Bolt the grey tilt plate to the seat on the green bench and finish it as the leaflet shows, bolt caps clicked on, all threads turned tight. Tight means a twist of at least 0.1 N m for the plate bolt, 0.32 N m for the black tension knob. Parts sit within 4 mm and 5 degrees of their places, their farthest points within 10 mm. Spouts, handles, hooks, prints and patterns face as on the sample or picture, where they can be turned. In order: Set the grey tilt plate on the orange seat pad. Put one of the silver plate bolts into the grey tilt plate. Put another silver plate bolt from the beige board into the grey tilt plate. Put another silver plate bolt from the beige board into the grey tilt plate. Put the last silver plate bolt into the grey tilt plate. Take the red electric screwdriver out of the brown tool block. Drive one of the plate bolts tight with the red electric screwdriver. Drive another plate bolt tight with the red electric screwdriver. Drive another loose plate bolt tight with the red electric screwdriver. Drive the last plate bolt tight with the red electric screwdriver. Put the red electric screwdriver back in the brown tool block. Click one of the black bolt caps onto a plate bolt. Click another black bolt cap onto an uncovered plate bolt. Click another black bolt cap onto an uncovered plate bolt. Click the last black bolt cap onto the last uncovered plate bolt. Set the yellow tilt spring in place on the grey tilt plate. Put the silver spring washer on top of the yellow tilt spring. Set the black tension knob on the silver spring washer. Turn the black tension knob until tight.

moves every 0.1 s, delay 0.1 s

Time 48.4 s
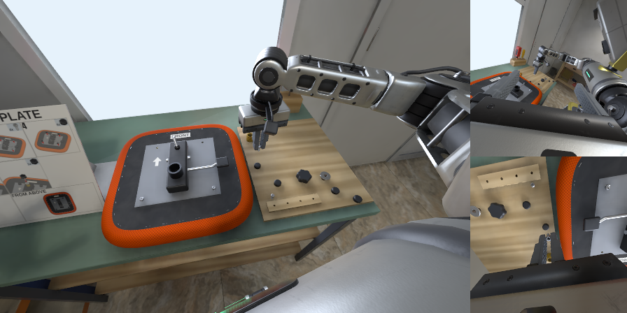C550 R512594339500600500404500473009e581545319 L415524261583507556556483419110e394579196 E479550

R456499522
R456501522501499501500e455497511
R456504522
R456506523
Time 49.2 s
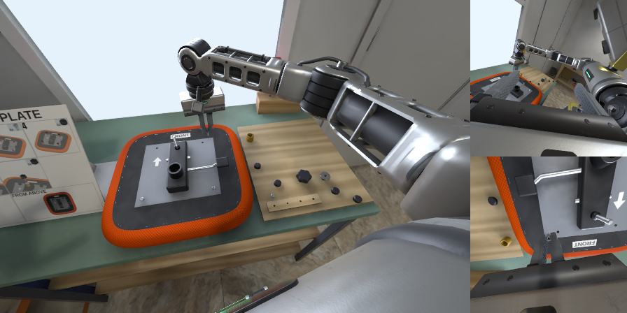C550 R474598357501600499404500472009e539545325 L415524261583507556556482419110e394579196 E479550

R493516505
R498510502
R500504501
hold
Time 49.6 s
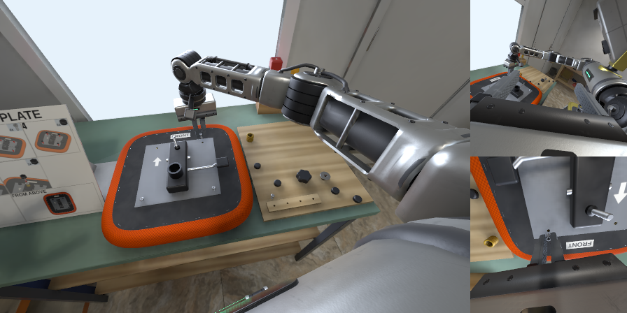C550 R470604360500600500404500471009e532547323 L415524261583507556556483419110e394579196 E479550

hold
R500505500
R500510499
R500512499
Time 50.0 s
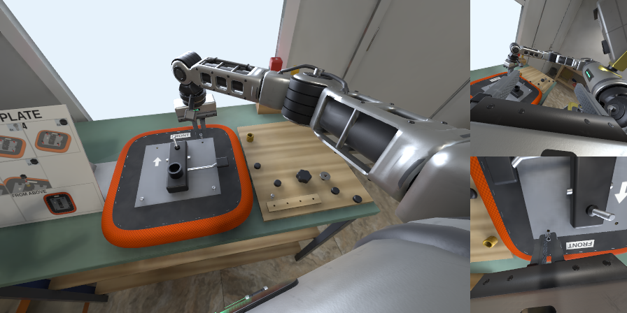C550 R470605360500600500404500471009e532547323 L415524261583507555556483419110e394579196 E479550

R500510500
R500509500
R500507500
R500505500
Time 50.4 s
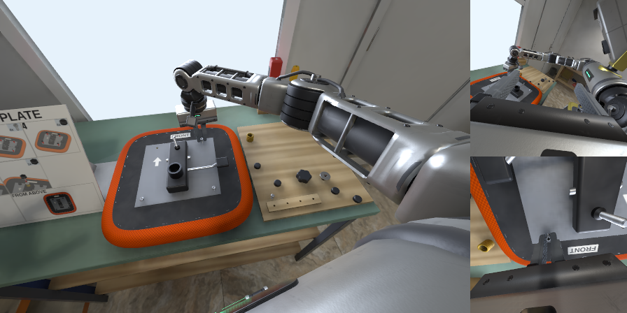C550 R470610359500600500404500471009e531549323 L415524261583507555556483419110e394579196 E479550

hold
hold
R500499500
R501495500
R501494501
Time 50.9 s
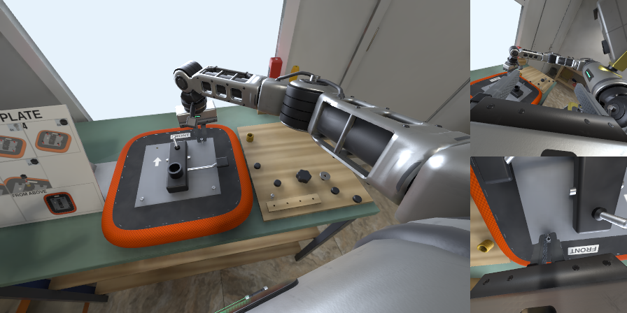C550 R470610359500600500404500471009e531550323 L415524261583507556556483419110e394579196 E479550

hold
R500501500
R500504500
R500506500
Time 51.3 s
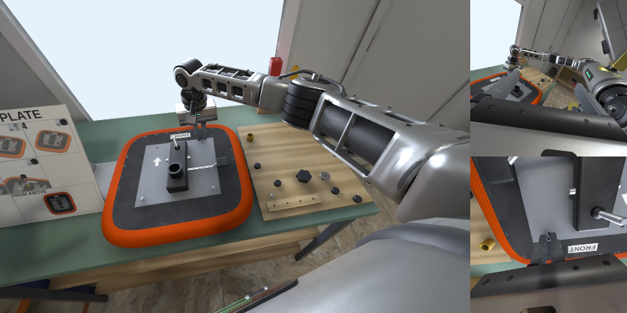C550 R470608360500600500404500471009e532549323 L415524261583507555556482419110e394579196 E479550

R500507500
R500505500
hold
hold
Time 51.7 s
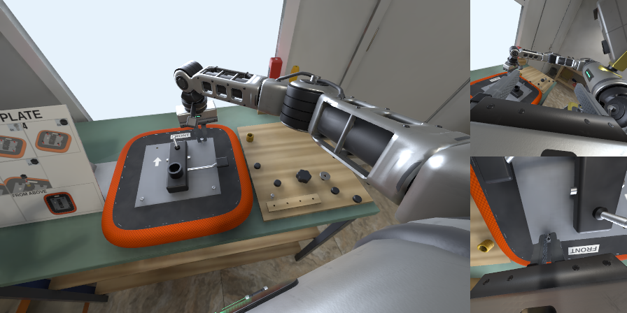C550 R470610360500600500404500471009e531550323 L415524261583507556556483419110e394579197 E479550

R500499500
R500495500
R499494501
hold
R499501500
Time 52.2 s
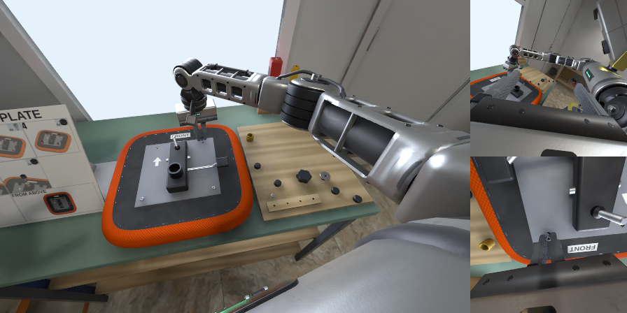C550 R470608360500600500404500471009e531549323 L415524261583507555556483419110e394579196 E479550

R500504500
R500506500
R500507500
hold
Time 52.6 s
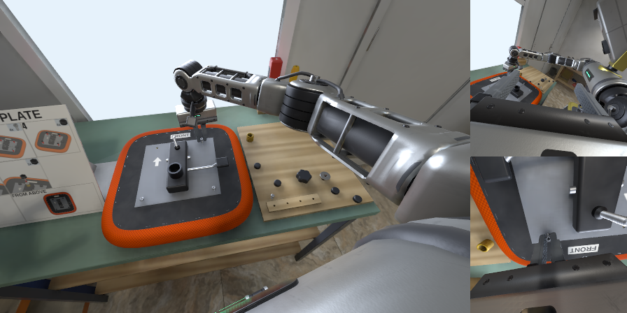C550 R469610360500600500404500471009e531550322 L415524261583507555556483419110e394579196 E479550

R500502500
hold
hold
R500502500
R500504500500500500517
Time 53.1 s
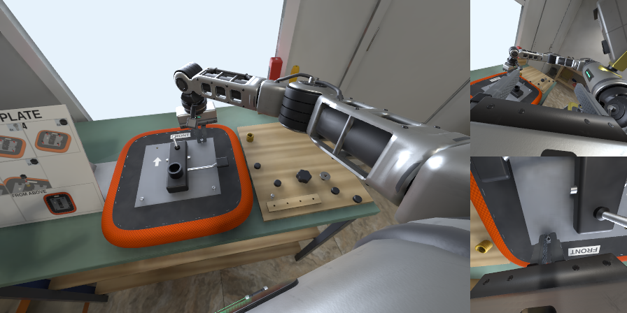C550 R469611360500600500404500471009e531550322 L415524261583507555556483419110e394579196 E479550

hold
hold
hold
R500499500e501495502
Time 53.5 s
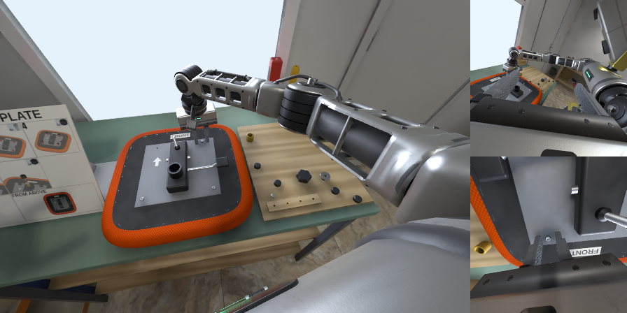C550 R469612360500600500404500471026e530551322 L415524261583507555556483419110e394579196 E479550

R500492500e502493503
R502484499
R508479494500501500500
R516479487
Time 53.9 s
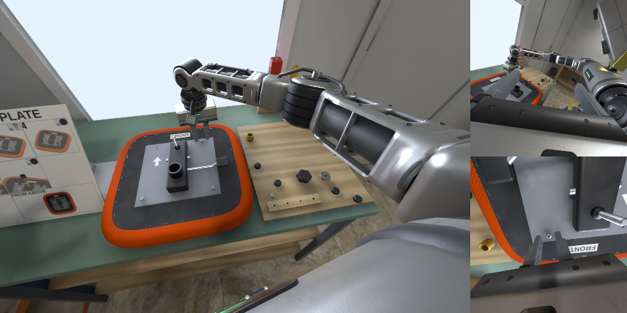C550 R470607359500600500404500471026e532548323 L415524261583507555556482419110e394579196 E479550

R527483478500501500500
R536487470500502500500
R541492466
R542497465499502500500e551502495
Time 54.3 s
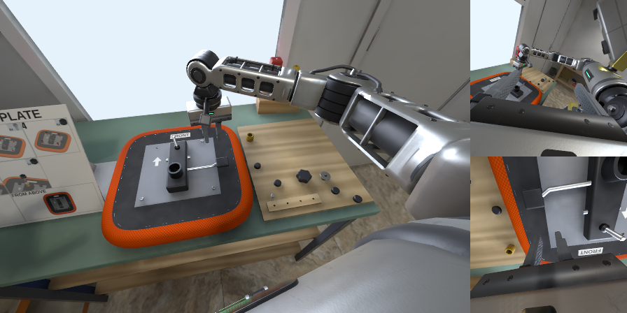C550 R483600349499600501404500473026e549548325 L415524261583507555556483419110e394579196 E479550

R541501465499502499500e547501492
R541503465499502499500e545501489
R541506465
R541509466499502500500
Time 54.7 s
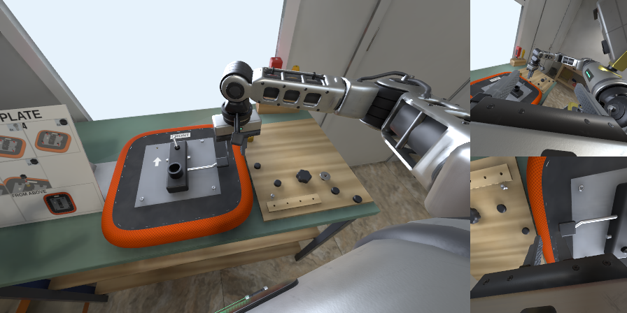C550 R501600334500600501403500476026e570549322 L415524261583507555556483419110e394579196 E479550

R540512466
R539515467499502500500
R535520471
R529523476500501499500
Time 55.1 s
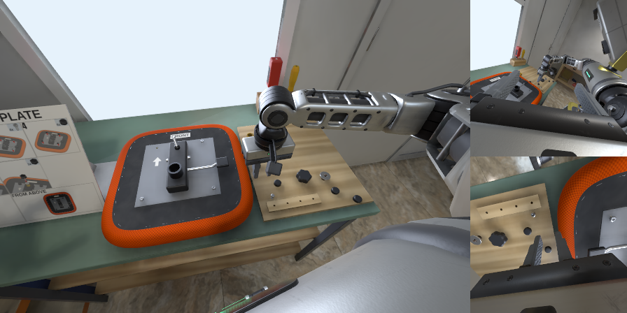C550 R519606320499600500402499478026e589549314 L415524261583507555556483419110e394579196 E479550

R519523484500501499500
R510520491
R504513497500501500500
R501506500
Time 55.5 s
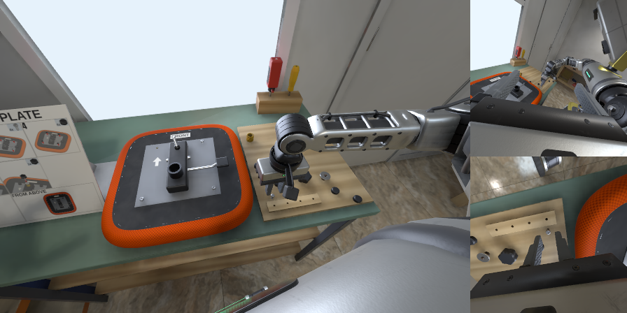C550 R526615313500600500402500479026e597550307 L415524261583507555556483419110e394579196 E479550

hold
R500501500
hold
hold
R500509500
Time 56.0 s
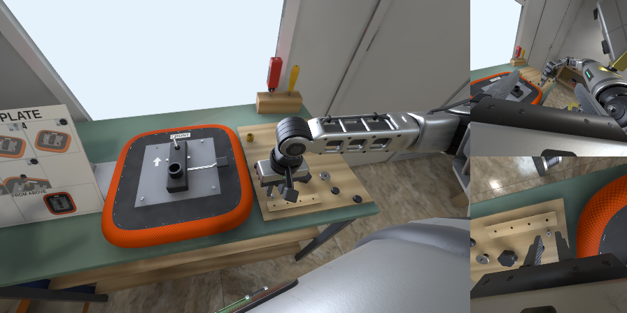C550 R526616314500600500402500480026e597551306 L415524261583507555556483419110e394579196 E479550

R500517500
R500514500
R500507500
hold
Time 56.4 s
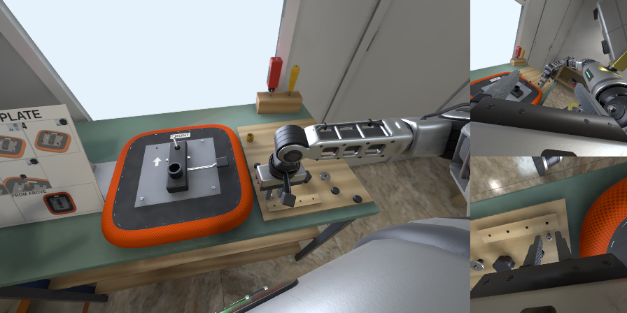C550 R526621313500600500402500480026e597552306 L415524261583507555556483419110e394579196 E479550

hold
hold
R500499501500500500474
hold
R500500500
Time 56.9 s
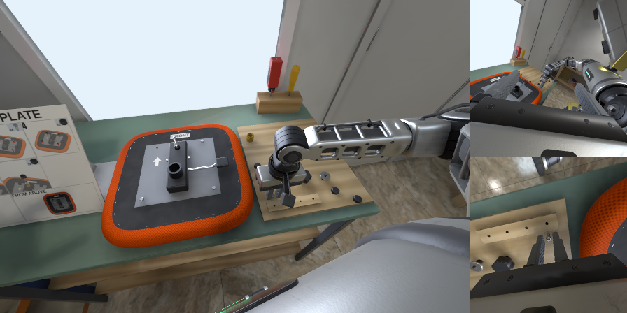C550 R526622314500600500402500480010e596553306 L415524261583507555556483419110e394579196 E479550

hold
R500496500
R500489500
R500482500
R500479500e502489503
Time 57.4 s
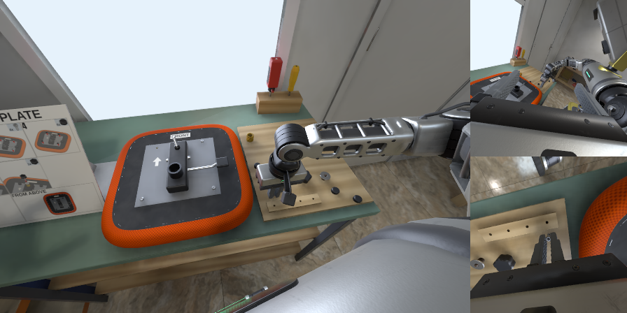C550 R526618314500600500402500480009e597551306 L415524261583507555556483419110e394579196 E479550

R500477500
R500473500
R500473500
R500479500
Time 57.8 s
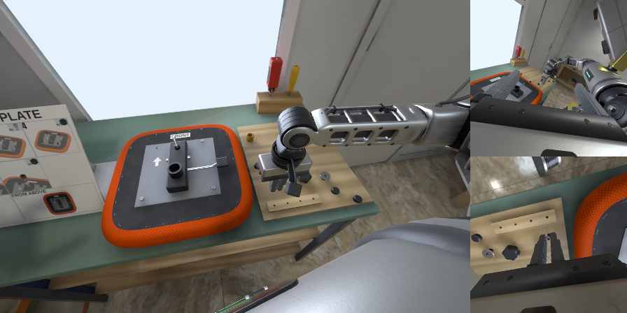C550 R526607314500600501402500480009e598546307 L415524261583507555556483419110e394579196 E479550

R500487500
hold
hold
hold
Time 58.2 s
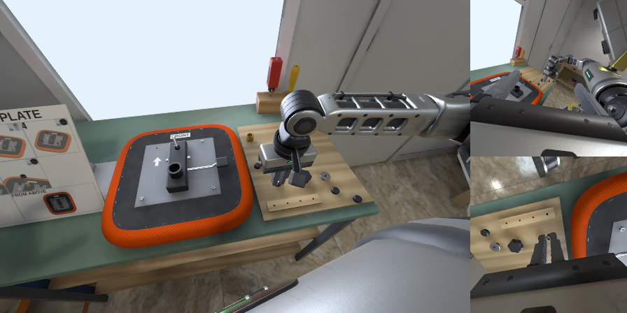C550 R526602314500600500402500480009e598545308 L415524261583507555556483419110e394579196 E479550

B500500504
B500500517
B500500534
R499500500 L499500499 B500500549
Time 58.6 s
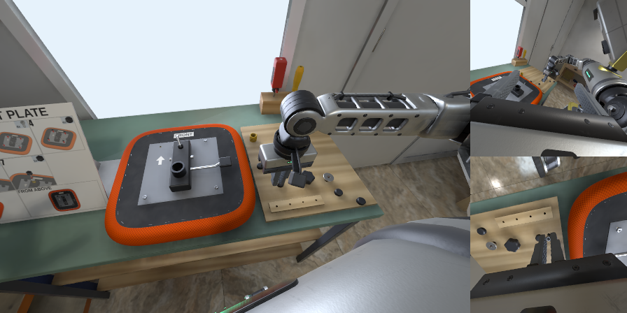C550 R526603314500600500402500480009e599545306 L415524261583507555556483419110e393579198 E479550

B500500559
B500500564
B500500564
B500500558
